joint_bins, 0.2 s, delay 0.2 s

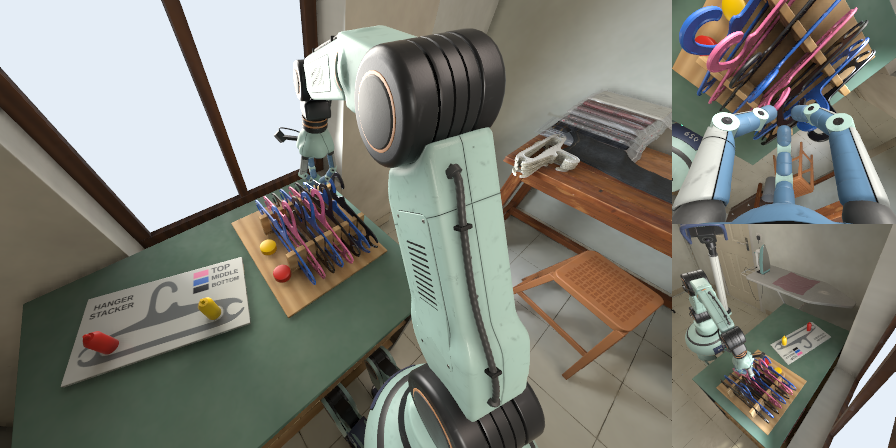R joints 15 20 80 6 68 58, 513 -125 234, 3 4 -100, 25 -97 -3, 20, tips 0 -18 146, 16 9 147, -15 9 146. Torso joints 182. Base. Camera 40 163 668, 52 -40 -75, -61 -80 0

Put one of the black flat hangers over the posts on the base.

129 130 121 125 134 53 36 128 128 128 128 128 128 128 128 128 128 128 128 128
